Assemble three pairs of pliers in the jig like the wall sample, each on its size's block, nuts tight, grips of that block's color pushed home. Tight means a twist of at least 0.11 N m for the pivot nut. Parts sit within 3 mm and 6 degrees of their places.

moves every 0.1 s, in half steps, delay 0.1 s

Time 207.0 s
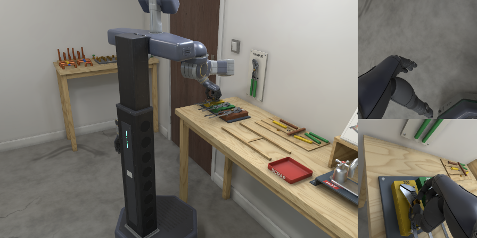C525 R559683721504600499590495456003t517534606i518558608m507545562r490542556l478542551e561615664 L408783730526588460549452427096t515512623i521394624m504394625r487393622l472396602e441673685

Rt500499500i500501500
R501500496499502502500t500497500i500503500
Rt500496500i499504499
R499500498t500496501i499504500
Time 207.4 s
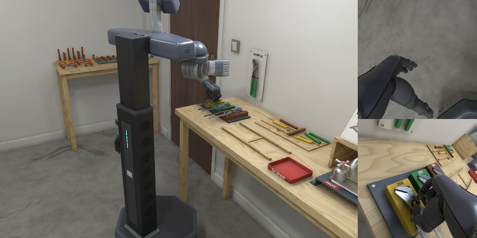C525 R559683720504600498587496450006t517532606i518560608m507545562r490542556l478542551e560615665 L408783730526588460549452427096t515512623i521394624m504394625r487393622l472396602e441673685

Rt500497500
Rt501500500i500502500m500499503r500499502l500499501
R501498496500480500500m500499506r500497503l501498505
R503498497500436500500r500498506l500499504
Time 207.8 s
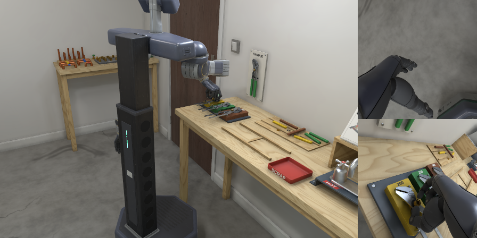C525 R558683721503600498587496452011t517529607i518564608m507545564r490542557l478541551e561615664 L408783730526588460549452427096t515512623i521394624m504394625r487393622l472396602e441673685

R502498499500402500500m500500506r500499504l501498504e570474452
R503498497500390500500m500500506r500500503l500499504
R503498497500390500500r500500502l501499504e575460435
R501500498500390500500m500500503r500500502l500500503
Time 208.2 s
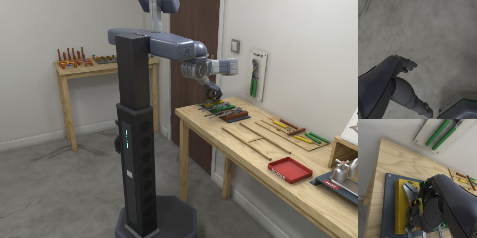C525 R559683721504600501598496521010t518529607i518565608m507544572r490540562l479539557e577609652 L408783730526588460549452427096t515512623i521394624m504394625r487393622l472396602e441673685

R500500500500390500500r500500502e564466422
R500498500501390502500r500500502e556460420
R500498500501396502500r500500502
R498498499499408502500e525456451
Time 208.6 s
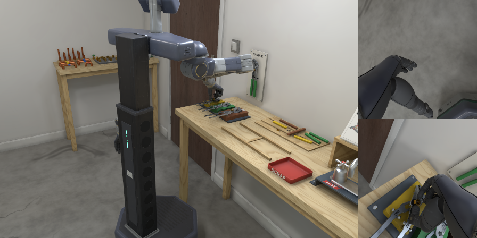C525 R559683721502600503551496586010t518529607i518565608m507544574r490540565l478539559e588601636 L408783730526588460549452427096t515512623i521394624m504394625r487393622l472396602e441673686

R498498499499416502500m500500501
R501496502501432502500e496436501
R501496504503454503500
R501496504502466501500e494480507
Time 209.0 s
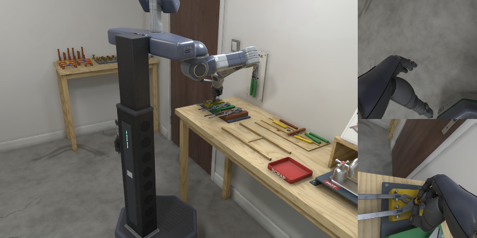C525 R559683721500600503496497600010t518529607i518565608m507544574r490540566l478539559e588589635 L408783730526588460549452427096t515512623i521394624m504394625r487393622l472396602e441673686

R501496502502468499500
R500498500502468501500
R499498498500468500500e518580461
R499500498500466500500
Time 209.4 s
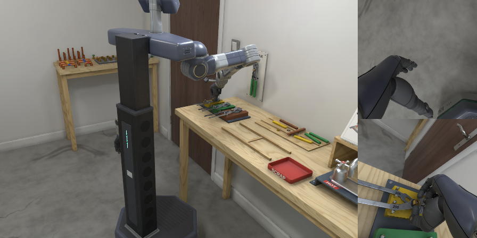C525 R559683722499600504473496596010t518529607i518565608m507544574r490540566l478539559e591598630 L408783730526588460549452427096t515512623i521394624m504394625r487393622l472396602e441673686

R501500498500454500500e500604475
R498498499500438500500e486612490
R499498498500428500500t500502500i500498500e471598515
R499500498501416498500t500505500i501495500
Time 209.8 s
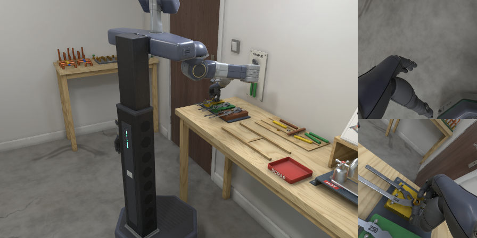C525 R559683722497600503433496575010t518530607i518564608m507544574r490540566l478539559e588619628 L408783730526588460549452427096t515512623i521394624m504394625r487393622l472396602e441673685

R497502497501404498500i501495500
R494498498500424500500i501494500
R496498499500464500500i500500499
R501498496500490500500t500499499i500498499m500500499
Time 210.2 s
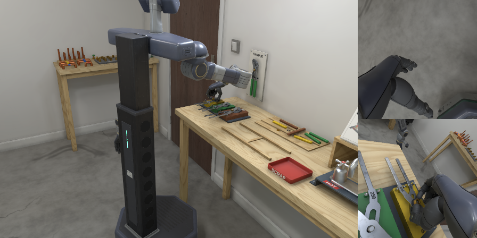C525 R558683722496600501406496534004t518533607i519559609m507544574r490540566l478539559e581622641 L408783730526588460549452428096t515512623i521394624m504394625r487393622l472396602e441673685

R501498496t500503497i500496497m500500497r500501498l500500498
Rt500506496i501492496r500500497l501500497
Rm500500497
Rt501507497i502492497m500500497r500500497l501501497
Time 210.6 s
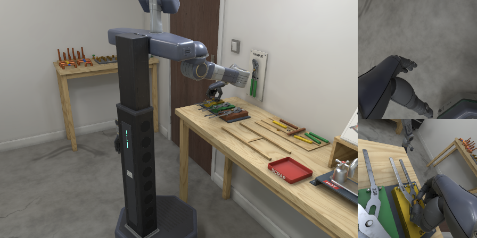C525 R558683722496600501405496532003t518533606i518559607m507544572r490540563l479539557e581621641 L408783730526588460549452427096t515512623i521394624m504394625r487393622l472396602e441673685

R501498496m500500497r500500497
R502498494i501492497m500500497l500501498
Rm500500497r500500497l500500498
hold
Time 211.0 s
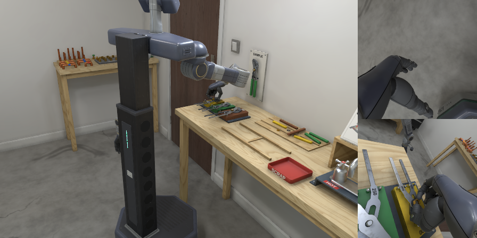C525 R558683722496600501405496532003t518534606i519558608m507544568r490540560l479540554e581621641 L408783730526588460549452427096t515512623i521394624m504394625r487393622l472396602e441673685

Rm500500497r500501497l500501498
hold
R503500497500510500500i502492496m500500497
R505502497501550498500m500501498r499501499l500501499e528504449
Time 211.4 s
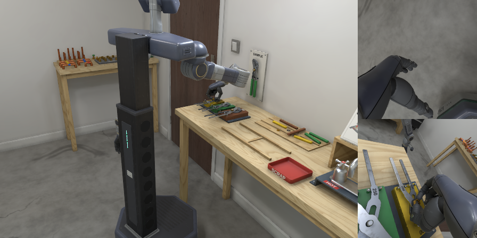C525 R558683722496600501406496535003t518534606i518558608m507544565r491541557l479541552e582622640 L408783730526588460549452428096t515512623i521394624m504394625r487393622l472396602e441673686

R505502495501586498500
R503500495502592501500e541480424
R503500497502582501500r500501499e536434458
R501500496502572501500e528400489
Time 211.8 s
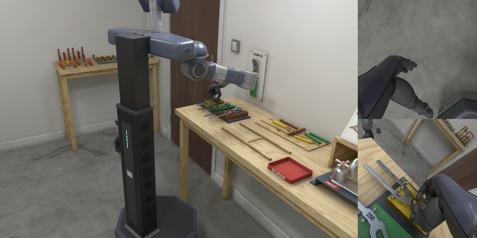C525 R559683722499600503443497582003t518534606i519558608m507545563r490542557l478542551e590615627 L408783730526588460549452427096t515512623i521394624m504394625r487393622l472396602e441673686

R501500496502556501500
R501500496499542502500e500430516
R501500496500536500500 Le497494503
R501500496500536500500e485422535
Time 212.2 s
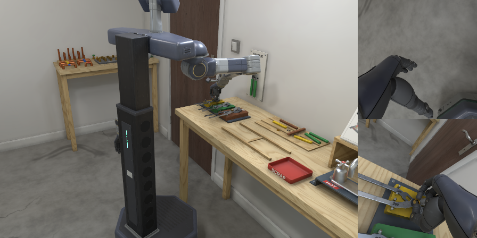C525 R559683722500600504476496597003t518534606i519558608m507545563r490542556l478542551e591598629 L408783730526588460549452427096t515512623i521394624m504394625r487393622l472396602e440672686

R500500494500534500500e480434536
R500500494500534500500
R498502493499548502500
R500502494499564502500e504556499
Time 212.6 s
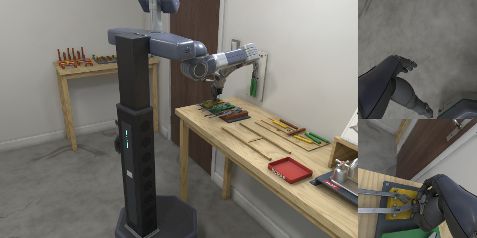C525 R559683721500600503504497600003t518534606i519559608m507545563r490542556l478542551e589593633 L408783730526588460549452428096t515512623i521394624m504394625r487393622l472396602e441673686

R501500496500574500500
R501500496501586498500e483552535
R501500496500602500500e466548559
R499500496500610500500e451542574
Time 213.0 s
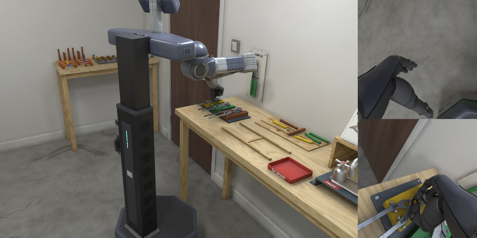C525 R560683721502600503563496578003t518534606i519558608m507545563r490542556l478542551e586604640 L408783730526588460549452427096t515512623i521394624m504394625r487393622l472396602e441673686

R499502496500610500500
R499502496500610500500e429536581
R499502496498612499500
R499502498498610499500
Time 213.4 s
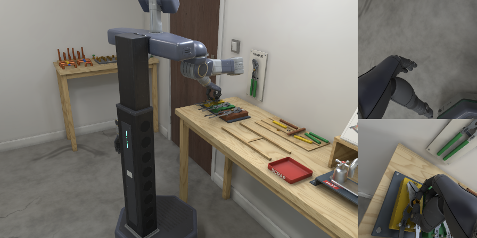C525 R559683721504600501600496507003t518534606i519558608m507545563r490542556l478542551e572612656 L408783730526588460549452427096t515512623i521394624m504394625r487393622l472396602e441673686

R499502496498608499500t501505498i501493496e422528554
R499502496499574502500t500502499i500497498
R499502496499530502500t500499500i500501500
Rt500498500i500502500
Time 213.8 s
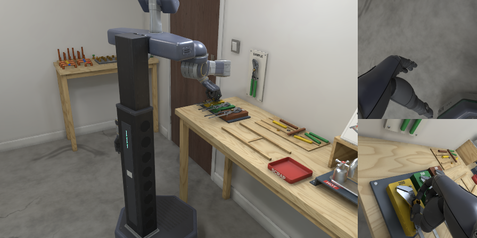C525 R559683720504600498589496455003t517534606i519559608m507545563r490542556l478542551e561616664 L408783730526588460549452427096t515512623i521394624m504394625r487393622l472396602e441673686

R501500496t500496500i500503500
Rt501495501i500504500
Rt500496500
hold
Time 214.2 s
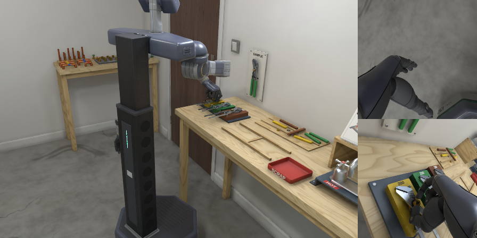C525 R559683720504600498589496455011t518528606i519563608m507545563r490542556l478542551e561616664 L408783730526588460549452427096t515512623i521394624m504394625r487393622l472396602e441673686

R499498498500498500500t500501500i499502500m500499504r500498502l500499501
R501498498500464500500m500499507r500498506l500500503
R503498497500420500500m500498508l500499504e557480463
R503498497502398501500i499500499m500500506l500499503
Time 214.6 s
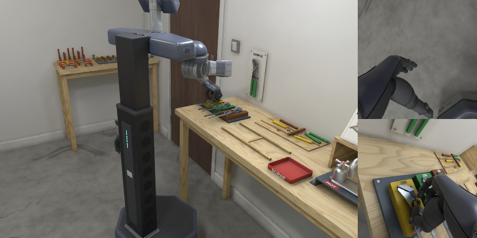C525 R559683721504600499598496483010t517529607i518565608m507544569r490540561l478541554e567614660 L408783730526588460549452428096t515512623i521394624m504394625r487393622l472396602e441673686

R503498497502392501500m500500504r500500502l501498505e574468439
R502500499500392500500r500500502l501498503
R501500498500392500500r500500502l501499503e565464426
R500498500499392502500r500500502
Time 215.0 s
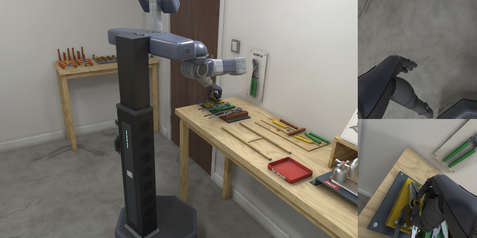C525 R559683721503600502574496567010t518529607i518564607m507544573r490540564l479539558e582607645 L408783730526588460549452427096t515512623i521394624m504394625r487393622l472396602e441673686

R500498500499392502500r500500502l500500501e549462424
R500498500502402501500m499500501l500500501e534456441
R500498500501416502500
R498498499499426502500r500500501e503438490
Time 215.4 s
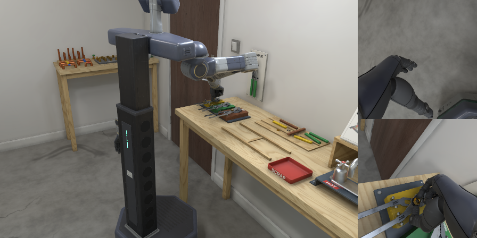C525 R559684721501600503520497598010t518529607i518564608m506543574r490540565l479539559e590598633 L408783730526588460549452427096t515512623i521394624m504394625r487393622l472396602e441673685

R499496502501442502500
R503494505504460501500
R503496505502468501500e501498498
R499498502500468500500
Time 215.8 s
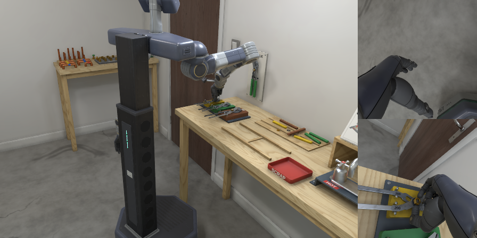C525 R559683722500600504485496599010t518529606i518564608m506543574r490540566l479539559e589589634 L408783730526588460549452427096t515512623i521394624m504394625r487393622l472396602e441673686

R499500498500468500500
R499498498502466501500e516584463
R499498498500462500500e508594469
R498500499501448498500e493610480
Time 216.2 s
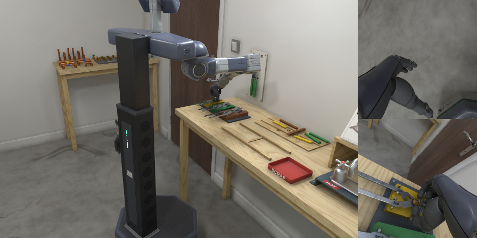C525 R559683722498600503456497590010t518529606i518564608m506543574r490540566l479539559e592605627 L408783730526588460549452427096t515512623i521394624m504394625r487393622l472396602e441673685

R498500499501432498500e477608502
R501500498500422500500t500505500i501495500e465580532
R499502498500408500500
R497500497500410500500
